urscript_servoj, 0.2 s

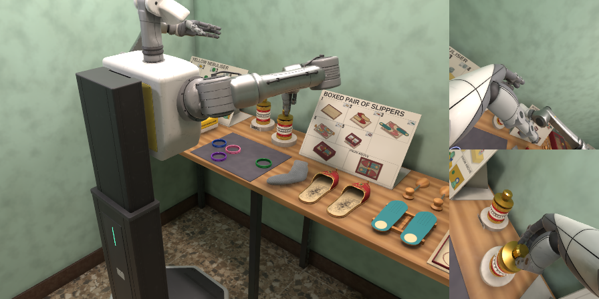R joints 86 41 -90 72 -95 39 -158, 734 -34 158, 0 -1 -100, 84 54 -1, 24, tips 15 30 134, 26 71 136, 7 69 135, -11 44 69. L joints 28 57 20 127 -99 68 -83, 508 214 514, 25 -96 -16, -95 -27 13, 104, tips 9 10 133, 25 -112 135, 6 -113 135, -11 -113 131. Torso joints 747. Base. Camera -659 -992 857, 63 61 -47, 69 -72 -1
servoj([1.5011, 0.7078, -1.5793, 1.2561, -1.6526, 0.6774, -2.7655]) # right
rq_move(196) # right
set_thumb([0.015, 0.030, 0.134]) # right
set_index([0.026, 0.071, 0.136]) # right
set_middle([0.007, 0.069, 0.135]) # right
set_ring([-0.011, 0.044, 0.069]) # right
servoj([0.4866, 0.9916, 0.3489, 2.2103, -1.7215, 1.1837, -1.4412]) # left
rq_move(0) # left
set_thumb([0.009, 0.010, 0.133]) # left
set_index([0.025, -0.112, 0.135]) # left
set_middle([0.006, -0.113, 0.135]) # left
set_ring([-0.011, -0.113, 0.131]) # left
set_torso([0.747])
set_base([0.000, 0.000, 0.0000])

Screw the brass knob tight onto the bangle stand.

servoj([1.5331, 0.6969, -1.6066, 1.2834, -1.7550, 0.7092, -2.5501]) # right
rq_move(235) # right
set_thumb([0.017, 0.050, 0.128]) # right
set_index([0.024, 0.059, 0.132]) # right
set_middle([0.006, 0.061, 0.131]) # right
set_ring([-0.011, 0.044, 0.066]) # right
servoj([0.4847, 0.9911, 0.3502, 2.2104, -1.7208, 1.1833, -1.4428]) # left
set_base([0.000, 0.000, -0.0003])
